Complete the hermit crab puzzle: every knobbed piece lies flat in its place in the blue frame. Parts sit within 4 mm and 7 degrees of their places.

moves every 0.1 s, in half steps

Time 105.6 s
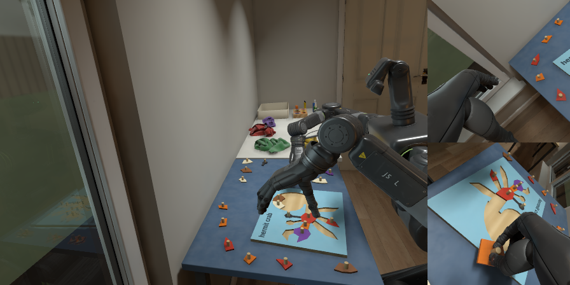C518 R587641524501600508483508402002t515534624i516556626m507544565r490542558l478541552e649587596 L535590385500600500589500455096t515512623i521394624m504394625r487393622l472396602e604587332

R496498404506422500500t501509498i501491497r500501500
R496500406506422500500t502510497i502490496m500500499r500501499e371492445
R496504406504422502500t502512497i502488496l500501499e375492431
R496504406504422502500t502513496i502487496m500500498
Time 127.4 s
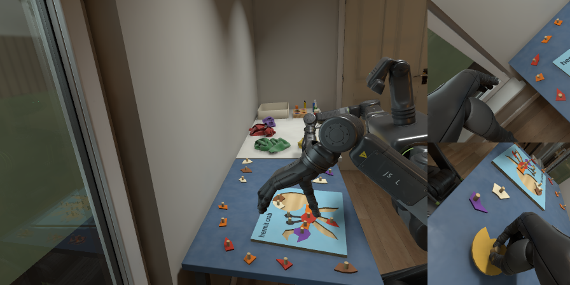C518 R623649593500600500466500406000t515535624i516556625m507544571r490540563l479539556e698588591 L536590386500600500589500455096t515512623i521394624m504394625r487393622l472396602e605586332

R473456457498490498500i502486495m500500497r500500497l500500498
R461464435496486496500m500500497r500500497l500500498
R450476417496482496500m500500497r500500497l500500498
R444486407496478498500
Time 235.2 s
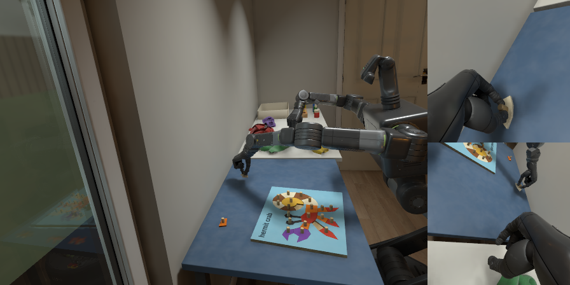C518 R616622640500600500432500427012t515528624i515566626m506543574r490540566l478540559e705588648 L525645563499600500564501423001t515466624i517445626m506456569r490460561l479460555e579577479

L562470407500538506500e493456378
L570482397500544506500i501515494m500500497r500499497l500500498e501474368
L574490394500546504500e507496368
L572492395500546504500m500500497l500499498e515512372
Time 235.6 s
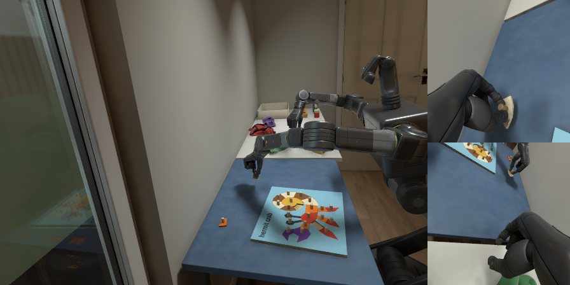C518 R616622640500600500432500427012t515528624i515566626m506543574r490540566l478540559e705588648 L538641543494600501539503408000t515466624i517445626m506456566r490459558l479460552e579571451

L572496391500546504500e525524370
L570498393502546504500t503486495m500499498r499499499l500499499e533532379
L572502391502546504500e540538387
L572506391502548504500e550540389
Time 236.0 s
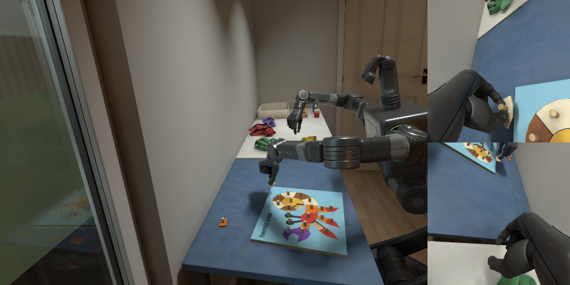C518 R616622640500600500432500427012t515528624i515566626m506543574r490540566l478540559e705588648 L553641521490599504507505400001t515466624i517445626m506455563r490459557l478459551e586576424

L572508391504548504500r500498499l500499500e556538401
L570510393504546504500e564538405
L562510405502540502500e558532427
L552510421502534502500
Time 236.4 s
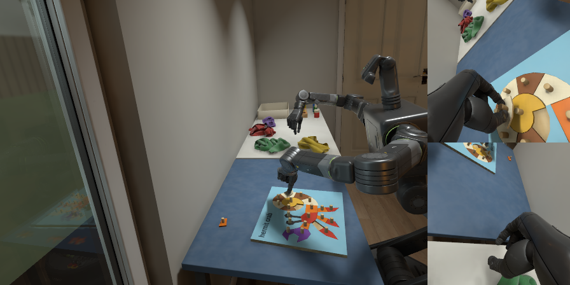C518 R616622640500600500432500427012t515528624i515566626m506543574r490540566l478540559e705588648 L567643499489599510475507404001t515466624i517445626m506455563r490457556l478458551e599584404

L537510443502526500500
L525514463500516500500
L512528480500508500500
L506540490
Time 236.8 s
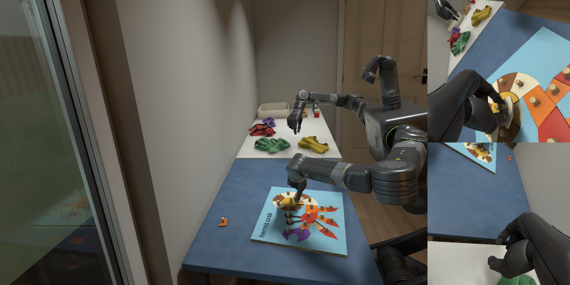C518 R616622640500600500432500427012t515528624i515566626m506543574r490540566l478540559e704588648 L573646491489599513462508408001t515466624i517445626m506455563r490457556l478458551e605587399

L502530496
hold
hold
L500498498
hold
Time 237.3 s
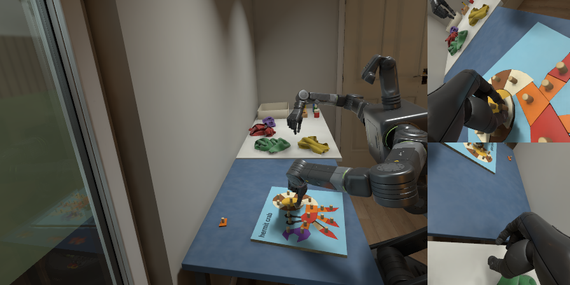C518 R616622640500600500432500427012t515528624i515566626m506543574r490540566l478540559e704588648 L573650490490599513462508408001t515466624i517445626m506455563r490457556l478458551e604588399

L500498498504496498500
L498498500508492496500
L498498498508492496500
L498500498508494498500
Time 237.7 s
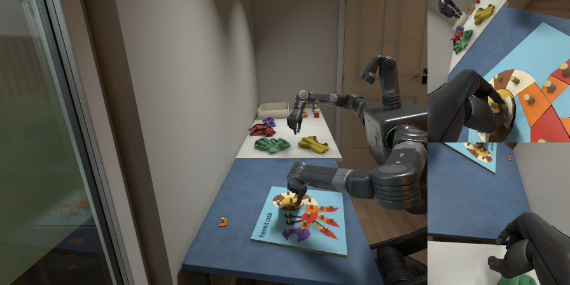C518 R616622640500600500432500427012t515528624i515566626m506543574r490540566l478540559e704588648 L572650491491598516466512407001t515466624i517445626m506455563r490457556l478458551e606589398

L500502500
L502506500502498500500
L502508498
L502508498t504486496
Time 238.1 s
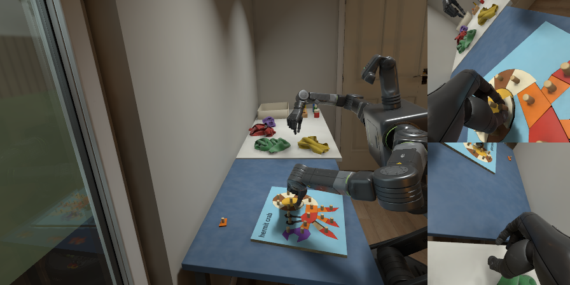C518 R616622640500600500432500427012t515528624i515566626m506543574r490540566l478540559e704588648 L572652491491598518468515407001t515466624i517445626m506455563r490457556l478458551e606590397

L502504496
L502504496498500498500
L500504498492500494500
L498506502484500488500
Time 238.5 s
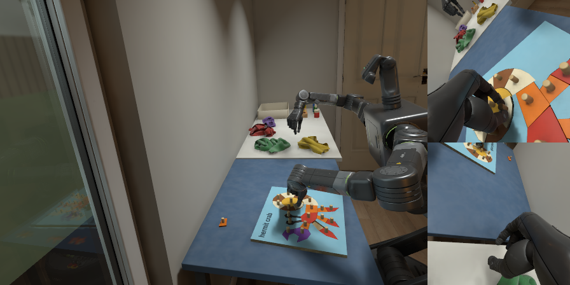C518 R616622640500600500432500427012t515528624i515566626m506543574r490540566l478540559e704588648 L572652491493598516468513406001t516465624i517444626m506455563r490457556l478458551e605590398

L498510504480500486500e467486529
L498512504482500486500e467486531
L500512500488500490500
hold
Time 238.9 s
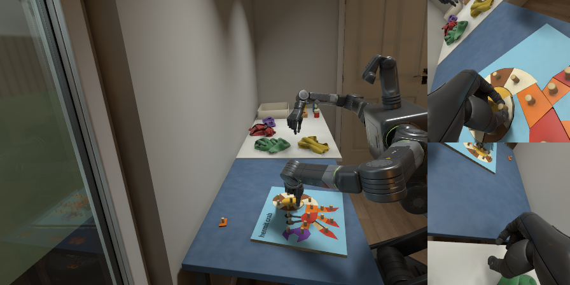C518 R616622640500600500432500427012t515528624i515566626m506543574r490540566l478540559e704588648 L572652491501600505469505405001t516465624i517444626m506455563r490457556l478458551e600587403

L502510496
hold
hold
L502502496500500500500
L502494496
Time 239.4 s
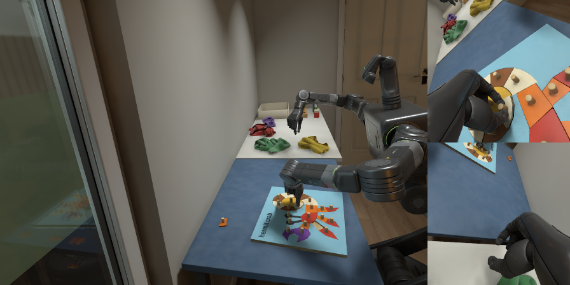C518 R616622640500600500432500427012t515528624i515566626m506543574r490540566l478540559e704588648 L572652491502600504469505405001t516465624i517444626m506455563r490457556l478458551e599587403

L502488498
L502484498502500502500
L504484496510500506500
L506490494516500512500
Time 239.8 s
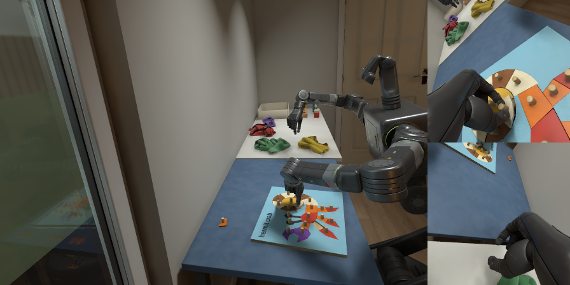C518 R616622640500600500432500427012t515528624i515566626m506543574r490540566l478540559e704588648 L572650491499600509469508405001t517466624i517444626m506455563r490457556l478458551e603588400

L506498492516500512500
L506502494514500510500
L502502496t501487495
L502502498504500502500
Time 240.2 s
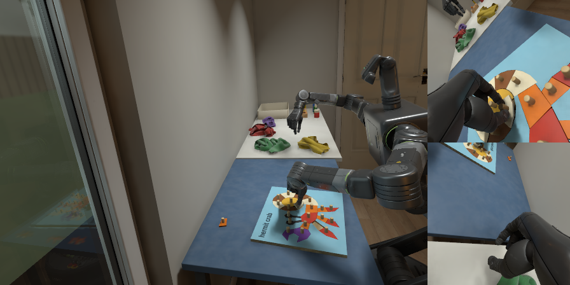C518 R616622640500600500432500427012t515528624i515566626m506543574r490540566l478540559e704588648 L572650490493598516468513406001t517466624i517444626m506455563r490457556l478458551e606589398

hold
hold
hold
L500500500500508502500
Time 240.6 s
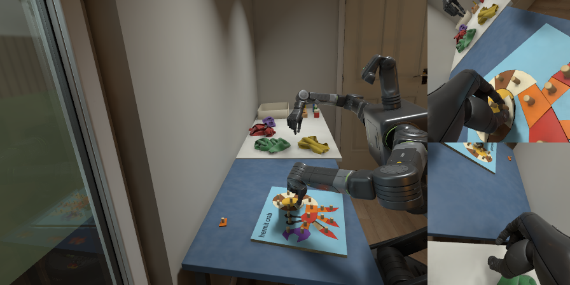C518 R616622640500600500432500427012t515528624i515566626m506543574r490540566l478540559e704588648 L572650490493598517468514406001t517466624i517445626m506455563r490457556l478458551e606589397

L500500500500518506500
L502498500500518506500
L502498500500514504500
L500502500500508502500
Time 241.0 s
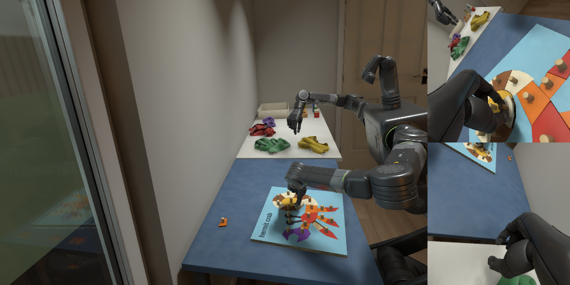C518 R616622640500600500432500427012t515528624i515566626m506543574r490540566l478540559e704588648 L572651491491598518456512411001t517466624i517445626m507455563r490457556l478458551e604590399

L502506498t500487496
L502508498
L502508498
L502506496
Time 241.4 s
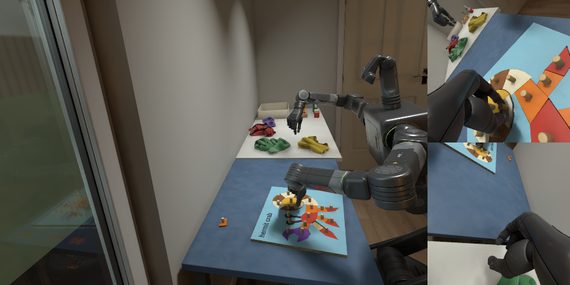C518 R616622640500600500432500427012t515528624i515566626m506543574r490540566l478540559e704588648 L572652491491598518456512411001t516466624i517445626m506455563r490457556l478458551e604590399

hold
L502506498492500494500
L498508502486500488500
L496510504482500486500e467486531
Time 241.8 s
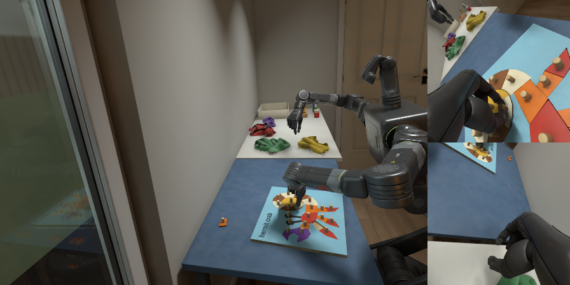C518 R616622640500600500432500427012t515528624i515566626m506543574r490540566l478540559e704588648 L572652491495599513456510411001t516466624i517445626m507455563r490457556l478458551e602590401

L496512504482500486500
L498512502488500492500
hold
hold
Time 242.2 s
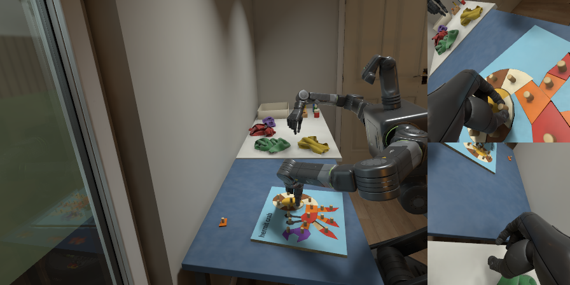C518 R616622640500600500432500427012t515528624i515566626m506543574r490540566l478540559e704588648 L572652491500600505457504410001t516466624i517445626m507455563r490457556l478458551e598587405

L502502496
L502494496
L502488498
L502484500500498502500
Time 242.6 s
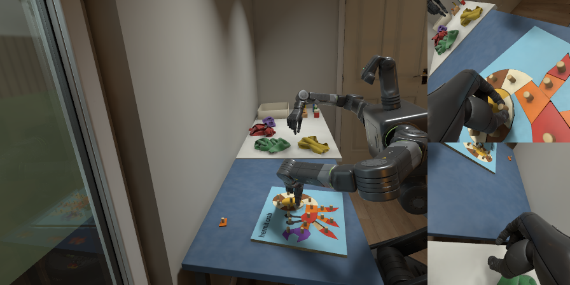C518 R616622640500600500432500427012t515528624i515566626m506543574r490540566l478540559e704588648 L572652491501600505457505410001t516466624i517445626m507455563r490457556l478458551e598587405

L504484500490496506500
L504488502482494508500
L504494504480494508500
L504500502482494508500
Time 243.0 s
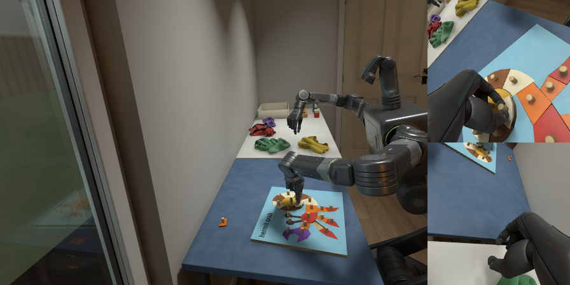C518 R616622640500600500432500427012t515528624i515566626m506543574r490540566l478540559e704588648 L572649491496600494460493408001t516466624i517445626m507455563r490457556l478458551e597584407

L502504500
L502502500496500502500
hold
hold
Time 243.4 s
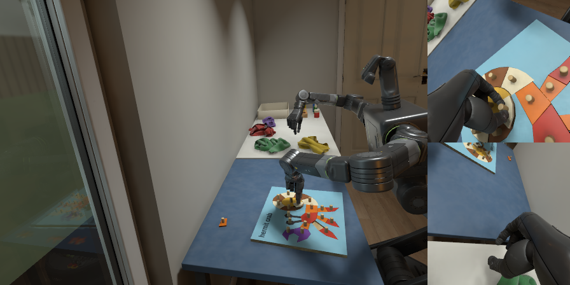C518 R616622640500600500432500427012t515528624i515566626m506543574r490540566l478540559e704588648 L572650492494599489462487408001t516466624i517445626m507455563r490457556l478458551e596583408

L500508498498500498500
L500514498496498498500
L502512500
L504504502502500500500
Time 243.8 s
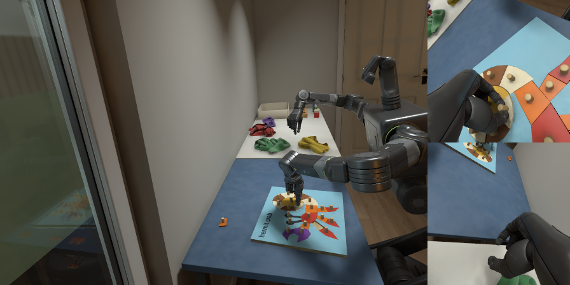C518 R616622640500600500432500427012t515528624i515566626m506543574r490540566l478540559e704588648 L572652492495599487462486408001t516467624i517445626m507455563r490457556l478458551e595583409

L502504498510500496500
L500506494516500492500
L498506490520500492500
L498508490522500492500
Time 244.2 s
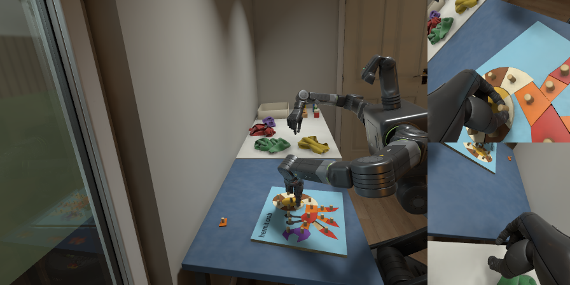C518 R616622640500600500432500427012t515528624i515566626m506543574r490540566l478540559e704588648 L572653491500600499462499408001t516467624i517445626m507455563r490457556l478458551e598588405

L498510492514500494500
hold
hold
hold
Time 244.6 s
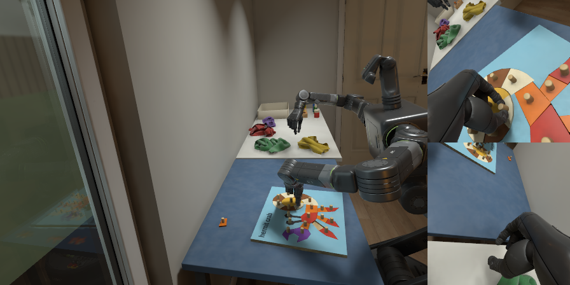C518 R616622640500600500432500427012t515528624i515566626m506543574r490540566l478540559e704588648 L572652491502600503462503408001t516466624i517445626m507455563r490457556l478458551e598588405

L502502496e502494498
L502494496
L502488498
L502484498500500500500
